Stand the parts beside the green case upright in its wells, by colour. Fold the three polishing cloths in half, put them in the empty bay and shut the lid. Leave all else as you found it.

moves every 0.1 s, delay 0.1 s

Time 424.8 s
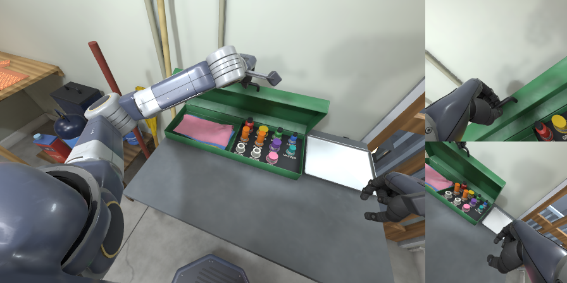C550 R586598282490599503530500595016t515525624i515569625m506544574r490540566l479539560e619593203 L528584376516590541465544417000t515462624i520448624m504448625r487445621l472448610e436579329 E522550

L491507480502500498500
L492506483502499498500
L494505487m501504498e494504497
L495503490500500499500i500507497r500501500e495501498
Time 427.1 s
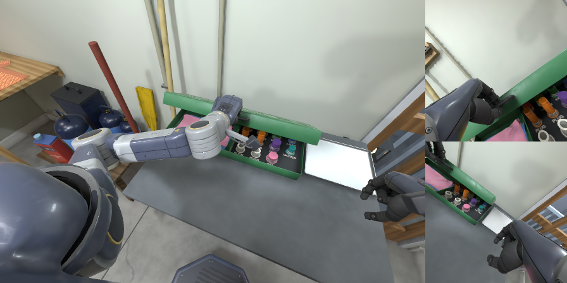C550 R586598282490599503530500595016t515525624i515569625m506544574r490540566l479539560e620593203 L519601354521582554468557425000t516461624i521448624m504449625r487445621l473449609e423597316 E522550

L494516488502500497500
L494516488502500497500i499506498m500502499r500501500
L495517489502500497500e491510486
L495517490502500497500
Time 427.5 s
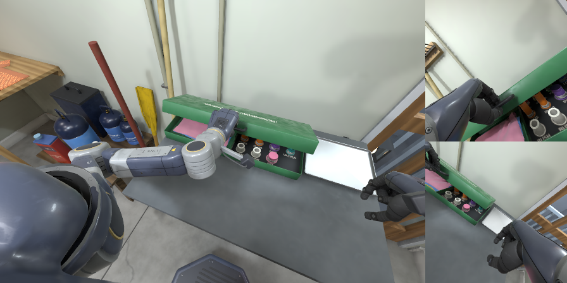C550 R586598282490599503530500595016t515525624i515569625m506544574r490540566l479539560e620593203 L517608349523579557469561428000t516461624i521448624m504450625r487445621l473449609e419602310 E522550

L495518490501500497500l501504498
L496518491501500497500
L496518492502500497500
L496518492502500497500m500501499r501502499
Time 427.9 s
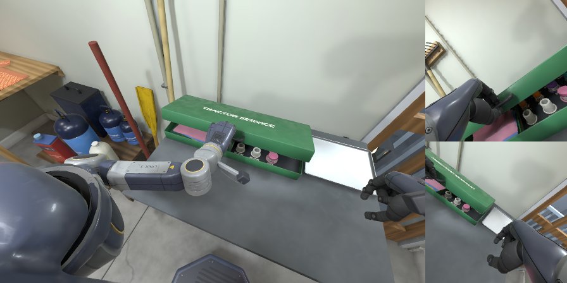C550 R586598282490599503530500595016t515525624i515569625m506544574r490540566l479539560e620593203 L515616346524576561470565430000t516461624i521449624m504450625r487446621l472449609e416606304 E522550

L496518493501500497500e494502491
L497516494501500497500
L497512495r500501500
L498508496500500498500i500505498
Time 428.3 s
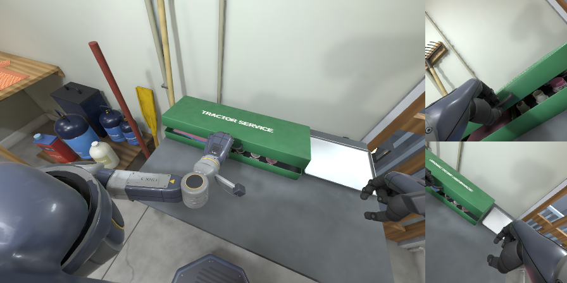C550 R586598282490599503530500595016t515525624i515569625m506544574r490540566l479539560e620593203 L514625343525573563471568433000t516461624i521449624m504450624r488446621l472449609e415607301 E522550

L498504497t500478491
hold
Lr500502499
hold
